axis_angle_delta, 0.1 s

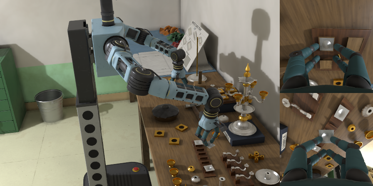R 411 -499 106, -7 12 -99, -87 -50 0, 17, tips 19 -17 131, 19 17 131, -19 7 127, -19 -7 127. L 447 159 40, 0 0 -100, -95 31 0, 36, tips 18 26 131, 19 -26 131, -19 -26 131, -19 25 131. Base. Camera 8 -1685 967, 9 89 -45, 99 -14 -6

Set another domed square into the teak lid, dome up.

right position: -0.2 1.0 0.2; rotation: 0.32 0.12 -0.94 4.8; gripper: 0.2; thumb: 0.0 0.9 -0.3; index: 0.0 -1.4 -0.5; middle: 0.0 -0.3 -0.1; ring: 0.0 0.3 -0.1
left position: -0.1 -0.1 1.4; rotation: -0.62 0.78 0.00 0.7; gripper: 4.0; thumb: 0.0 0.3 0.0; index: 0.0 -0.3 0.0; middle: 0.0 -0.3 0.0; ring: 0.0 0.4 0.0
base: 0.0 0.0 0.0
